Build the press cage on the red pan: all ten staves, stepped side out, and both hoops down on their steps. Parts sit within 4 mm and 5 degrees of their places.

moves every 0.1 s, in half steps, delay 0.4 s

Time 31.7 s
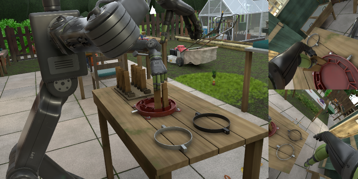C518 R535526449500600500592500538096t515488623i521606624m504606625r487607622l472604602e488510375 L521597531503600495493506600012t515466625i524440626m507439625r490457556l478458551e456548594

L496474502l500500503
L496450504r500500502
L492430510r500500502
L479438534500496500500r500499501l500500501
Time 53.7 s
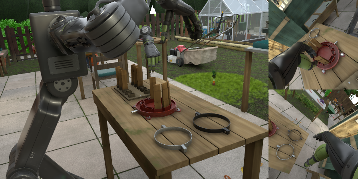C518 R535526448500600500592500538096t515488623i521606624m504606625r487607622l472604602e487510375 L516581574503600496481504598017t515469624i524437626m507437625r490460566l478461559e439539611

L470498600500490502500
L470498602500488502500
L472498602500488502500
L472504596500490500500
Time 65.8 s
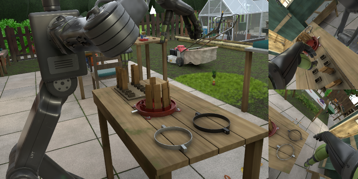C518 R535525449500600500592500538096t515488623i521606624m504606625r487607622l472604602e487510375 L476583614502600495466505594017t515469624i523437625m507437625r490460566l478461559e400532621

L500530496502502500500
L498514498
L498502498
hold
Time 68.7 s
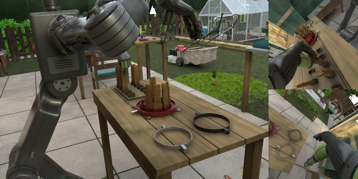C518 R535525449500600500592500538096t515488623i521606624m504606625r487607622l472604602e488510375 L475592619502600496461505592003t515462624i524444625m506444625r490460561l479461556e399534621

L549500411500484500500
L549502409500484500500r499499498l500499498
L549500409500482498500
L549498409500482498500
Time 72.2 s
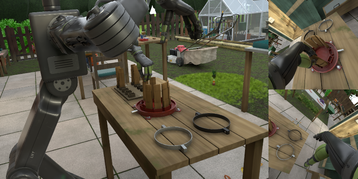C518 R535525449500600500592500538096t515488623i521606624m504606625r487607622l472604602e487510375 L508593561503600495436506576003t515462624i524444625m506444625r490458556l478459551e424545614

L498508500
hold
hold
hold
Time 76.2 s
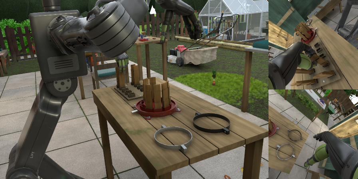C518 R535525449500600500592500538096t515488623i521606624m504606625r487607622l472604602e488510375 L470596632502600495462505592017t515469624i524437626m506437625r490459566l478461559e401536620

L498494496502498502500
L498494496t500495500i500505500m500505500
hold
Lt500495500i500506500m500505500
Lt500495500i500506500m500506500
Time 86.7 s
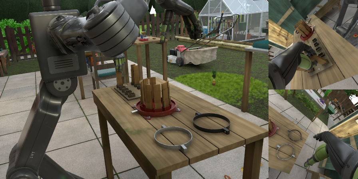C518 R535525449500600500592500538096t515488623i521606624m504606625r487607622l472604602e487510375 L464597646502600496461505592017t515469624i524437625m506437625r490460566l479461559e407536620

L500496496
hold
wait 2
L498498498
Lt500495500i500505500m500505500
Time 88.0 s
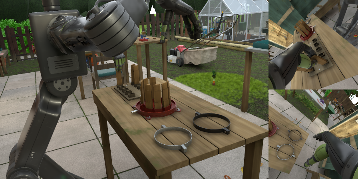C518 R535525449500600500592500538096t515488623i521606624m504606625r487607622l472604602e487510375 L464597646502600496461505592007t515464624i524443626m506443626r490460566l479461559e407536620

L498496498t502486495i498505497m500506497l501500497
L498484498i499506497r500500497l501499497
L498468498i499507498m499507497r500500497l501499498
L500450496500498500500r500500497l500500498
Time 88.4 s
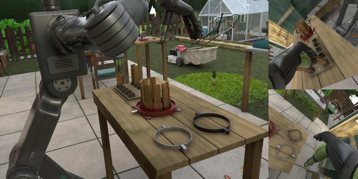C518 R535525449500600500592500538096t515488623i521606624m504606625r487607622l472604602e487510375 L464597646502600496461505592004t515463625i524444626m506444625r490460565l479461559e407536620

L506442490500494500500r500500497l500500498
L524456472500484500500
L541478451500474500500r500499497l500499498e470484502
L551492439500468500500
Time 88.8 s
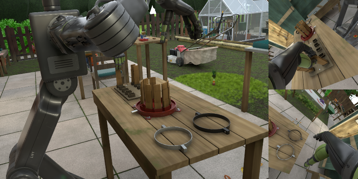C518 R535525449500600500592500538096t515488623i521606624m504606625r487607622l472604602e487510375 L464592646502600496461505592003t515462624i524445625m506444625r490460561l479460556e405534621

L557496435500464500500
L557498433500462500500r499499498l500499498
L557498435500462500500
L559496435500464498500
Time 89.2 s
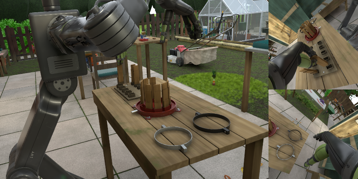C518 R535525449500600500592500538096t515488623i521606624m504606625r487607622l472604602e487510375 L470585639502600496448504585003t515462624i524445626m506444625r491459558l479459553e399530621

L557496435500464498500t501487496r500498499
L557498435500464500500
L557498435500464500500
L557498435500462500500
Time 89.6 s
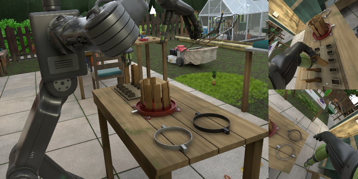C518 R535525449500600500592500538096t515488623i521606624m504606625r487607622l472604602e488510375 L484585625503600497426504567003t515462624i524445626m506444625r490458556l478458551e397531621

L559496435500462498500
L557496435500462498500
L557496437500462500500
L557496437500462500500e564514491
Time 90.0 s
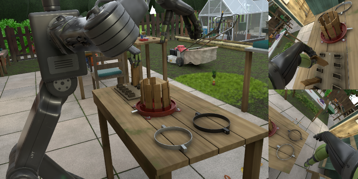C518 R535525449500600500592500538096t515488623i521606624m504606625r487607622l472604602e488510375 L497585611504600498411504545003t515462624i524445626m506444625r490457555l478458551e401533621

L557496437500462498500e570520485
L557496437500462498500e576528477
L555498435500462500500
L551498433500462500500
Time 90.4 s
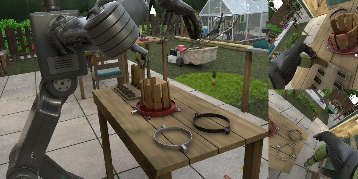C518 R535525449500600500592500538096t515488623i521606624m504606625r487607622l472604602e487510375 L510584596504600499402504519003t515462624i524445626m506444625r490457555l478458551e413536620

L547500431500462498500
L543500429502464498500
L539502427502468500500
L529506434500476500500
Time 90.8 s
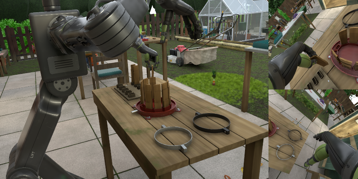C518 R535525449500600500592500538096t515488623i521606624m504606625r487607622l472604602e487510375 L523584582504600500401504491003t515462624i524445626m506444625r490457555l478458551e431543613

L519508444500486498500
L511510456e532506471
L505508464
L504504476
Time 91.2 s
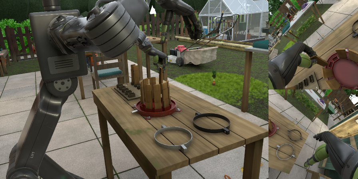C518 R535526449500600500592500538096t515488623i521606624m504606625r487607622l472604602e487510375 L533585566504600501406504466003t515462624i524445626m506444625r490457555l478458551e447548601

L502502484
hold
hold
L496498502
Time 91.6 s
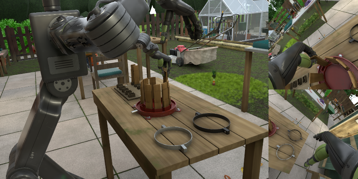C518 R535525449500600500592500538096t515488623i521606624m504606625r487607622l472604602e488510375 L536588556505600501408505462003t515462624i524445626m506444625r490457555l478458551e453549596

hold
hold
Li498507497
hold
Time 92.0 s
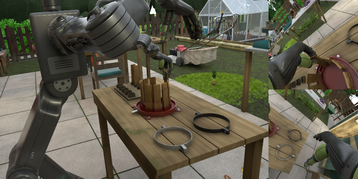C518 R535525449500600500592500538096t515488623i521606624m504606625r487607622l472604602e487510375 L536588555505600501408505462003t515462624i524445626m506444625r490457555l478458551e453550596

L496498502
hold
hold
L498498502
hold
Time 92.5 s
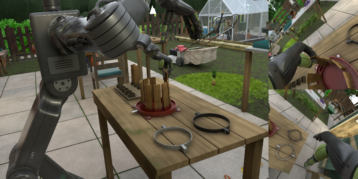C518 R535525449500600500592500538096t515488623i521606624m504606625r487607622l472604602e487510375 L536588555505600501408505462003t515462624i524445625m506444625r490457555l478458551e453550596

L496500500500498498500
L494502498504494492500
L494504498504494490500
L496506498502496494500
L496508500
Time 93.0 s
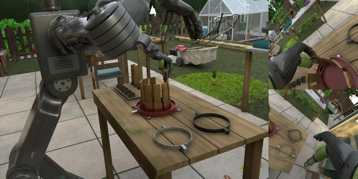C518 R535525449500600500592500538096t515488623i521606624m504606625r487607622l472604602e487510375 L536588555505600501408505462003t515462624i524445625m506444625r490457555l478458551e453550596

L496510500
L498510502
L498508502
L498508500
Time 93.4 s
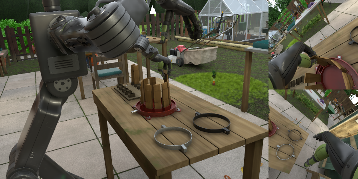C518 R535525449500600500592500538096t515488623i521606624m504606625r487607622l472604602e487510375 L536590554510599504409510459003t515462624i524445625m506444625r490457555l478458551e452552595

L498508500
L498510502
L498510502
L496508500
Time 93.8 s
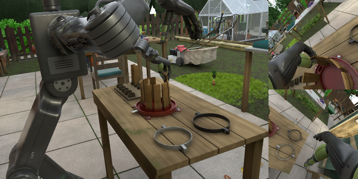C518 R535525449500600500592500538096t515488623i521606624m504606625r487607622l472604602e487510375 L536593555509599504409510459003t515462624i524445625m506444625r490457555l478458551e452553595

L496508500
L498508500
L498506502
hold
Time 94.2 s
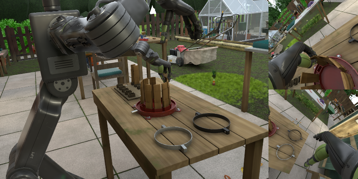C518 R535525449500600500592500538096t515488623i521606624m504606625r487607622l472604602e487510375 L536595555509599504409510459003t515462624i524445625m506444625r490457555l478458551e451554594

hold
hold
Lt501493498i499503499m500503499
L498500500t500499500i500501500m500501500
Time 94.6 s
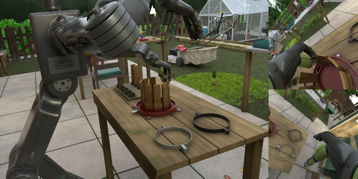C518 R535525449500600500592500538096t515488623i521606624m504606625r487607622l472604602e487510375 L536597555510599504409510459003t514462624i524445625m506444625r490457555l478458551e451555594

Lt500502500i500498500m500498500
Lt500504500i500496500m500496500
Lt500506500i500493500m500493500r500501502l500501501
Lt501505500i500494500m500495500r500502506l501503503
Li500497500r500501504l500501504
Lr500503504l500501503
L498488502t500503500i500497500m500497500r500502504l500499504
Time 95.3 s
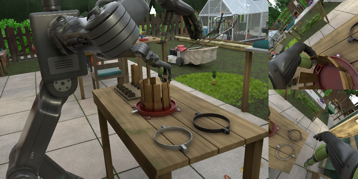C518 R535526449500600500592500538096t515488623i521606624m504606625r487607622l472604602e488510375 L536597554509599504409510459012t514467625i524440626m506440626r490457556l478458551e451555594

L498474502
L496454504e510476508
L494432506500498500500r500500502l500500501
L488430522500490502500
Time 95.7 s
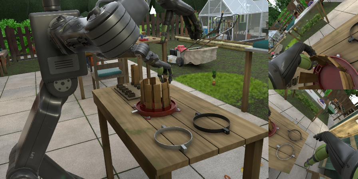C518 R535525449500600500592500538096t515488623i521606624m504606625r487607622l472604602e488510375 L536596554509599504409510459019t515470625i524437626m506436626r490460562l478460556e451555594

L477448546500476502500l500501501
L467472565500468500500r500499501l501501502
L463488573498464500500l501501501
L463498577498462502500e474494522
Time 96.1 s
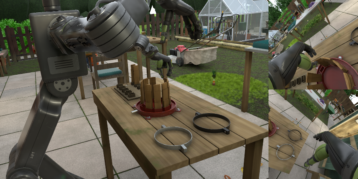C518 R535525449500600500592500538096t515488623i521606624m504606625r487607622l472604602e487510375 L535584557509600504411510456023t515472625i524434626m506434626r490461565l478460558e453549597

L465500577500464502500
L465498575500464502500
L463498575500462502500
L463498575500462502500
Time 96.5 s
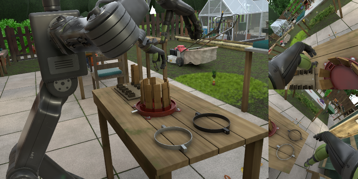C518 R535525449500600500592500538096t515488623i521606624m504606625r487607622l472604602e487510375 L527580572507600505426509434023t515472625i524434626m506434626r490460566l479461559e447548602

L463500575498464500500
L463498577498464500500e474492518
L463498577500462502500e478488518
L465498575500462502500
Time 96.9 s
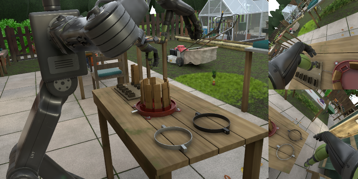C518 R535526449500600500592500538096t515488623i521606624m504606625r487607622l472604602e487510375 L520580589504600506447508415023t515472625i524434626m506434626r490460566l479461559e441548606

L465498573500464500500
L463498575500464500500
L463498575498464500500
L463498575498462500500
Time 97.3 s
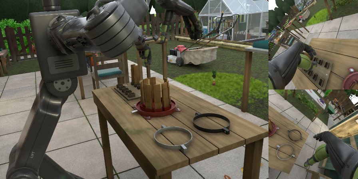C518 R535526449500600500592500538096t515488623i521606624m504606625r487607622l472604602e487510375 L513581603502600506470507405023t515472625i524434626m506434626r490460566l479461559e437547609

L465498575500462500500
L465498575500464500500e490486510
L465498575500464500500
L465506573500464500500
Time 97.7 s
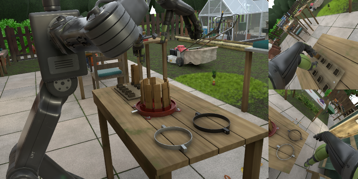C518 R535525449500600500592500538096t515488623i521606624m504606625r487607622l472604602e487510375 L504580622500600505502505400023t515472625i524434626m506434626r490460566l479461559e431546612

L467524565498468500500
L477542546500478500500
L488556520500490500500
L498556504
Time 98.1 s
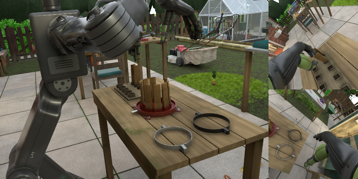C518 R535525449500600500592500538096t515488623i521606624m504606625r487607622l472604602e487510375 L497581638498600504529505404023t515472625i524434626m506434626r490460566l479461559e429544614

L500542498
L498524498502500500500
hold
hold
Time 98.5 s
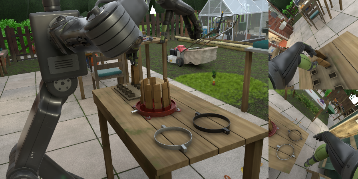C518 R535525449500600500592500538096t515488623i521606624m504606625r487607622l472604602e487510375 L494593645498600503539504408023t515472625i524434626m506434626r490460566l479461559e428547612

hold
hold
hold
L500498498
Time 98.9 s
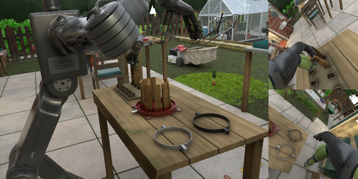C518 R535525449500600500592500538096t515488623i521606624m504606625r487607622l472604602e487510375 L494596645498600504539505408023t515472625i524434626m506434626r490460566l479461559e428549612

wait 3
L504498494500502498500
L508498490t500494500i500506500m501506500
L506498492500502498500
Lt500494500i500506500m500506500
Lt500495500i500506500m500506500
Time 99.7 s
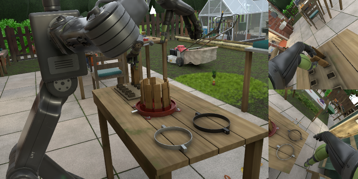C518 R535525449500600500592500538096t515488623i521606624m504606625r487607622l472604602e487510375 L494596644498600504539505408023t515472625i524434626m506434626r490460566l479461559e428549611

Lt500495500i500506500m500506500
Lt500495500i500506500m500506500
Lt500498499i500503499m500502499
Lt501492497i499503498m499503497r500500499
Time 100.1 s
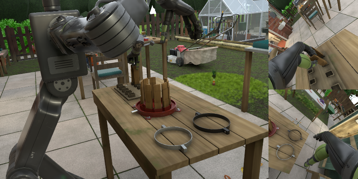C518 R535525449500600500592500538096t515488623i521606624m504606625r487607622l472604602e487510375 L495596643499600504538504407010t515466625i524441626m506441626r490460566l479461559e429549611

Lt501487495i498505497m499505496r500500497l500500497
Lt502485495i498506498m499506497
L498496500r500500497l501500497
L498484500t501487496r500500497l501499498
